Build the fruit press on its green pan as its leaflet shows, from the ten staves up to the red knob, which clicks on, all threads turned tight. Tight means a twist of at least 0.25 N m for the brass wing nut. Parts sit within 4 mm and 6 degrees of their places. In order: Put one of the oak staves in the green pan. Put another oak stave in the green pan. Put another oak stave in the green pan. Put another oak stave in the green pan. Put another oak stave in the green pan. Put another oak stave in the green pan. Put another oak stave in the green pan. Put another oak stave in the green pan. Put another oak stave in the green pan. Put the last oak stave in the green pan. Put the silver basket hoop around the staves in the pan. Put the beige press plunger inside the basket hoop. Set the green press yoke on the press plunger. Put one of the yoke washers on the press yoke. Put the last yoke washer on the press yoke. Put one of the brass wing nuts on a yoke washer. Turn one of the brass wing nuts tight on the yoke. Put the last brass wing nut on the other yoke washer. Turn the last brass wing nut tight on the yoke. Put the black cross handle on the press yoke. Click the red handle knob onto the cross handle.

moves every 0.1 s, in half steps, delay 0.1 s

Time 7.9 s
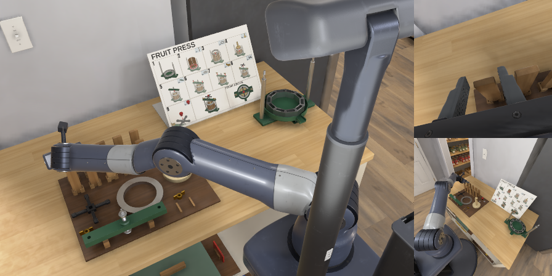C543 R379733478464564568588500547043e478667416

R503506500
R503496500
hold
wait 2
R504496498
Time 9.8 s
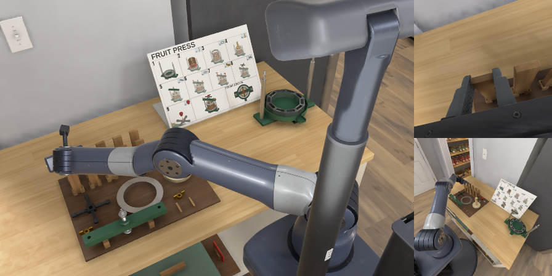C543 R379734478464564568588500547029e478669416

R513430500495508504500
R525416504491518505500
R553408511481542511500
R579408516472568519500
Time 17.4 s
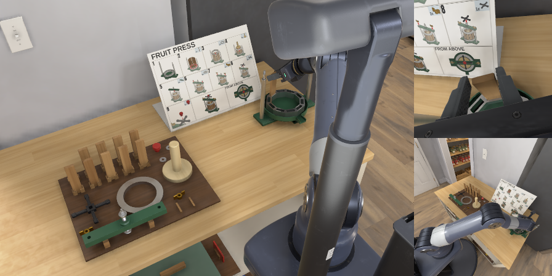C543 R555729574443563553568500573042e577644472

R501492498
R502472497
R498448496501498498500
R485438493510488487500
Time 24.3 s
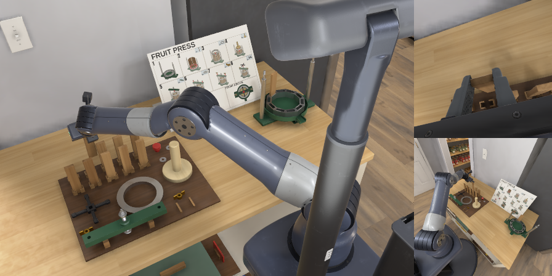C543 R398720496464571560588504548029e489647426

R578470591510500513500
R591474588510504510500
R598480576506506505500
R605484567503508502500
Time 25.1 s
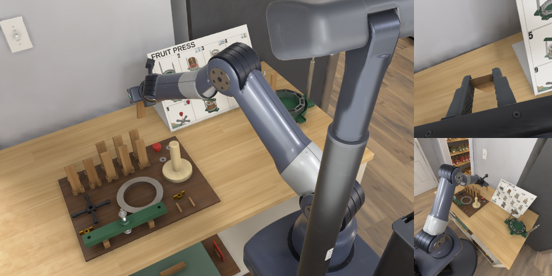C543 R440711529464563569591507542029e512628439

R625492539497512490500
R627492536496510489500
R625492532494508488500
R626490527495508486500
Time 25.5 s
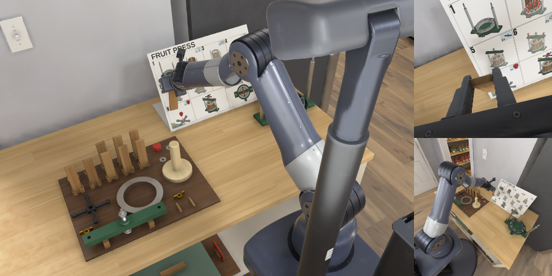C543 R467710538474567569594501535029e524621442

R626488524497506485500
R626488524495506484500
R626490524495506484500
R627490526497508485500
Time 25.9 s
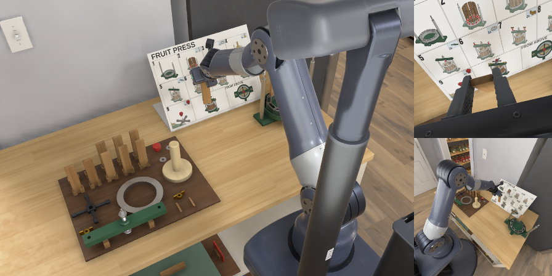C543 R494708544485572568595491531029e535616443

R627492528497510488500
R627492533497514490500
R626496537496520492500
R622500542495526496500
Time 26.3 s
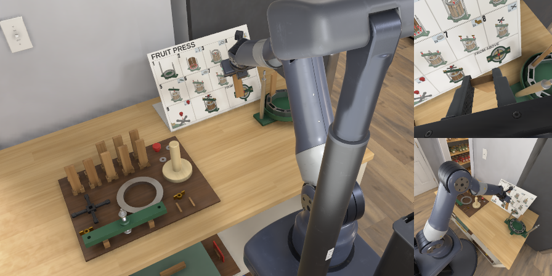C543 R522706551497575567596484523029e545613444

R618504547496530502500
R617506551499536507500
R617510555500542510500
R614514559501544511500
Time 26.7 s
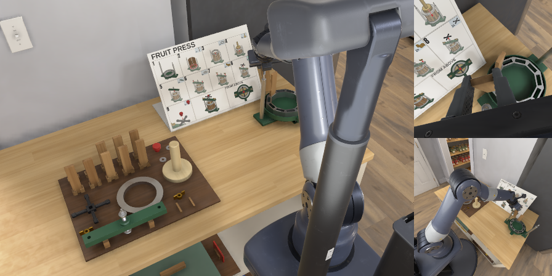C543 R548708562511577563599487499029e553617451

R609520559505546514500
R598528556507546513500
R582534548507540511500
R549536531505526506500
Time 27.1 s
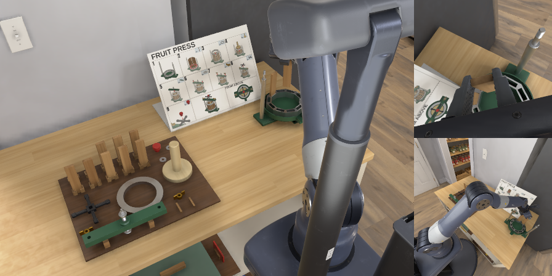C543 R571714575524577559594497466029e560628462

R519532512505510504500
R503518502
R501504498500502500500
hold
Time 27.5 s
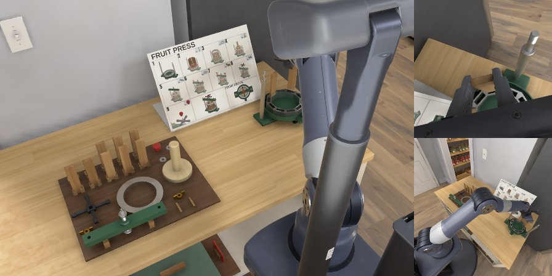C543 R576720578527576559591500458029e562634467

hold
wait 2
R498498496
hold
hold
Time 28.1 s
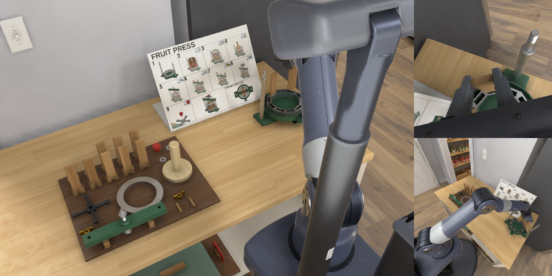C543 R576720578528576558590500457029e562635468

R500498497
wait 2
R500506497502500501500
R501516496503502500500
R501518496
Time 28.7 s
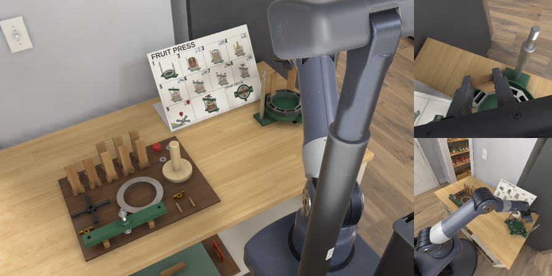C543 R575721577528576559590500457029e562635468

R500514497
hold
hold
hold
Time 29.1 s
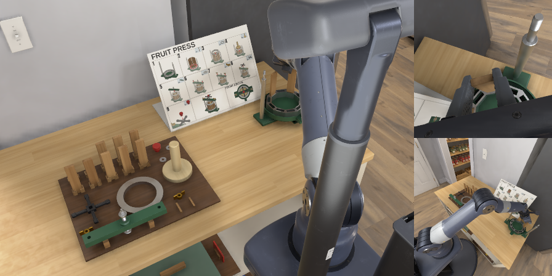C543 R575724577528576559590500457029e561636468

R500508497
R500520497
R501524498
R501520498
R501510498
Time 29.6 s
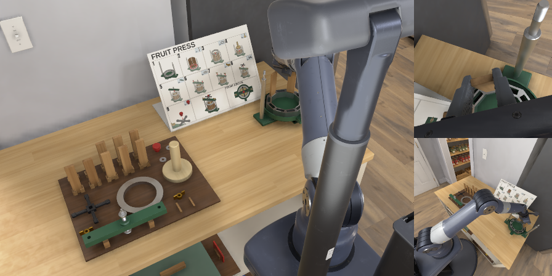C543 R575728577528576559590500457029e561638470

R500502497
hold
hold
R501500498500500500514
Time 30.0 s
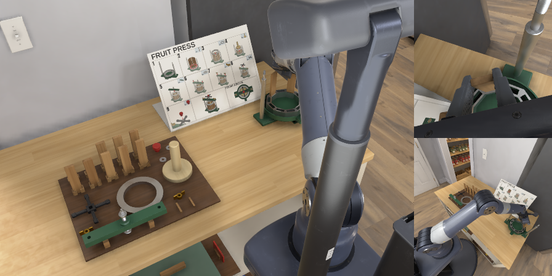C543 R575729577528575559590500457029e561638470

hold
hold
hold
R500492497
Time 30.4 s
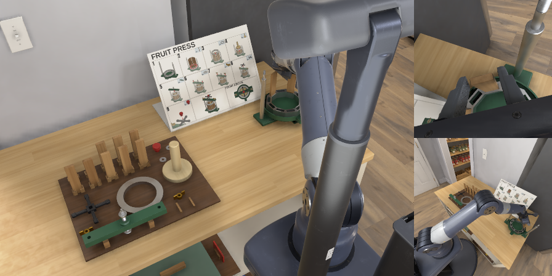C543 R575729577529576559590500457043e561639470

R500468497
R498444496
R482442491497496500500
R459454484494492501500
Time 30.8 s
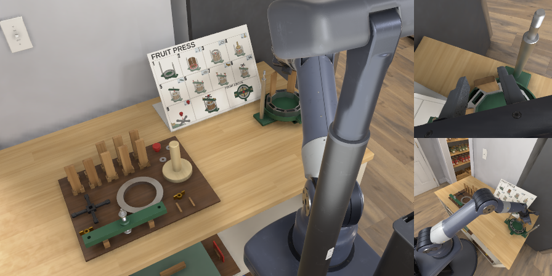C543 R575723577529575559590500457043e561635468

R427464473490484500500
R403468462487478500500
R386476454487476500500
R383484452487476500500
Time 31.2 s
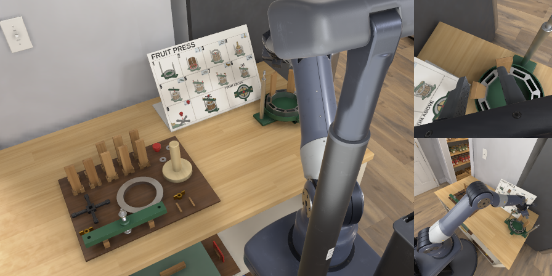C543 R560715572522579557594497467043e556629463

R384490450487476500500
R385494449490478500500
R386500444493480499500
R389502444494482498500
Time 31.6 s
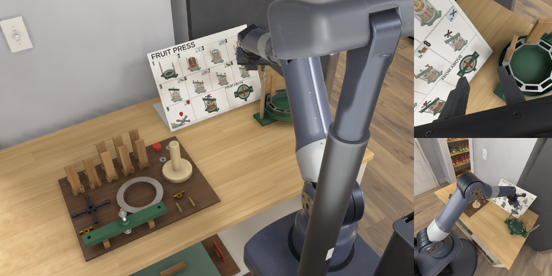C543 R534712561513584553599495485043e547624456

R390506442494482498500
R391508441496484499500
R391508441496484499500
R391508441494484501500
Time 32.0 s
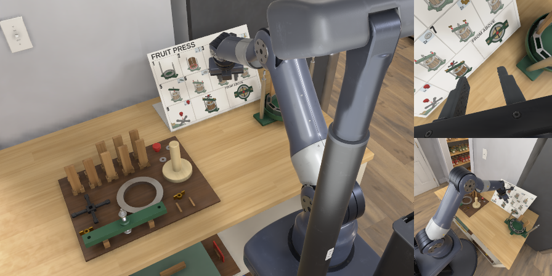C543 R509714548507586551600493498043e537621451

R393510439494486501500
R391510438494484501500
R391508438496484502500
R393506439496484502500
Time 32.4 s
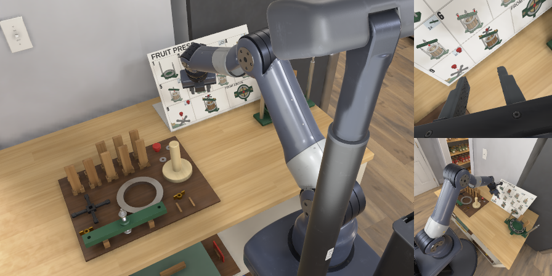C543 R485716535502588548599492511043e527622446

R390506440496484502500
R393508439495484504500
R391508438495484504500
R393508439496484502500
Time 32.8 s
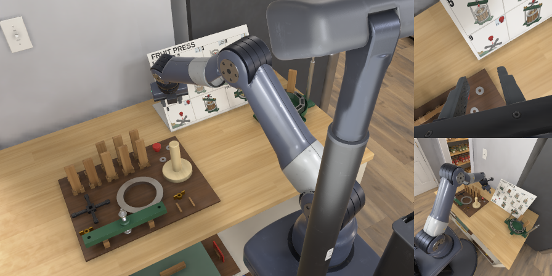C543 R460718522495589545597494523043e516625441

R393506439496484502500
R391506438495484504500
R393508439496486505500
R394508440498486503500
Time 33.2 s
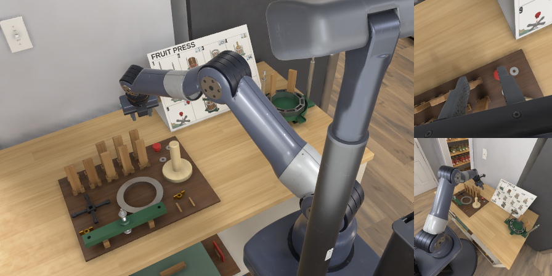C543 R436720508489591541594496534043e505632437

R394508440498486503500
R402506444498486503500
R422504454498488503500
R445502467498492503500
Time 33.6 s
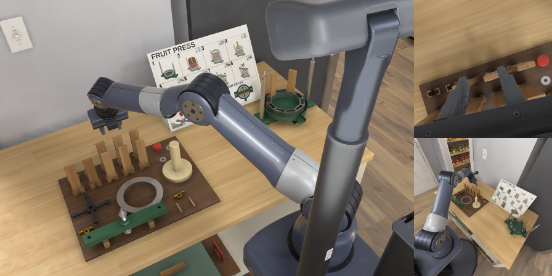C543 R413722495484591537590498544043e494645432

R472500483
hold
hold
hold
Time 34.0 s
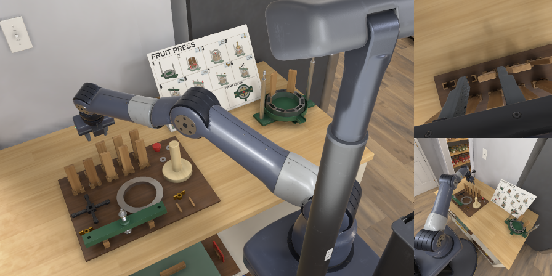C543 R404723491481591536588500547043e490651431

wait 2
R504498501
R506498502
hold
R503496500
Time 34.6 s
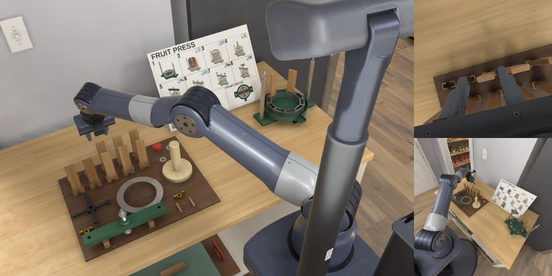C543 R405723491481591536588500547043e490650431

hold
hold
R501522498
R501546498
R501556498
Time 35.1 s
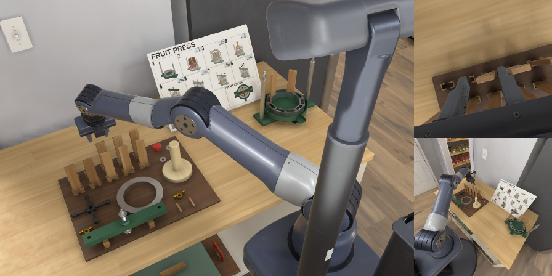C543 R405727491481591536588500547043e490651431

R501546498
R502528497
hold
R503498500
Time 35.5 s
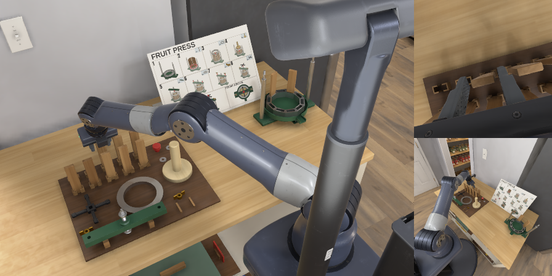C543 R405735491481591536588500547043e488655432

hold
R503498500500502500475
hold
hold
R503496500
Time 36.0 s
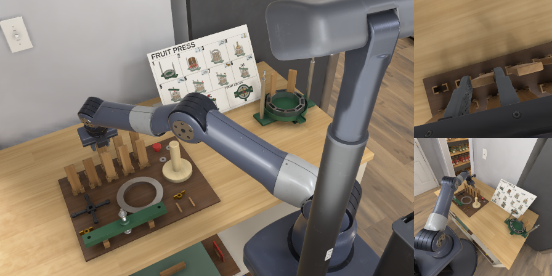C543 R405735491482591536589500546030e488656432

R503492500
R503474500
R506452499500500503500
R520432498497506508500
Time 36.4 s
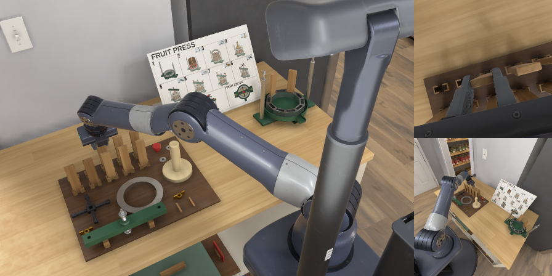C543 R405733491482591536589500546029e488655432

R540422498492516514500
R566420500487528523500
R588424505485536529500
R603434514489540530500
